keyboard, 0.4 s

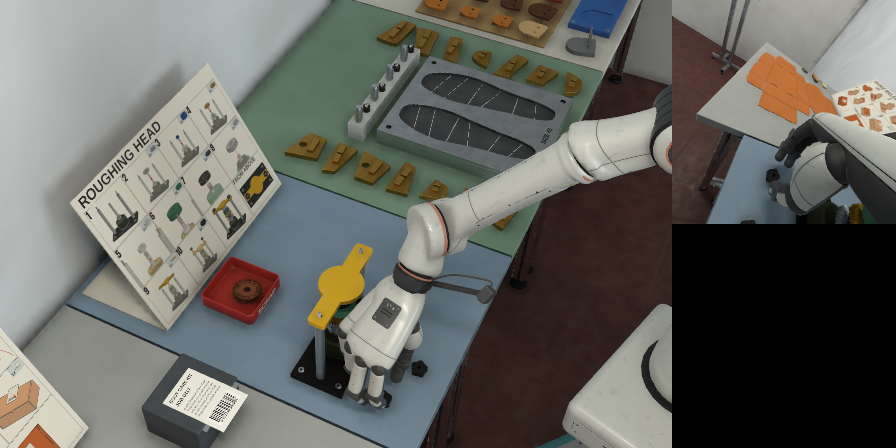R 82 1298 837, 0 100 0, -66 0 -75, 35, tips 21 39 176, 33 94 178, 9 94 177, -14 57 94, -31 55 84. Base. Camera 1350, 0 73 68, 100 0 0

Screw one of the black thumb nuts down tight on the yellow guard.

> f5 w1 x1
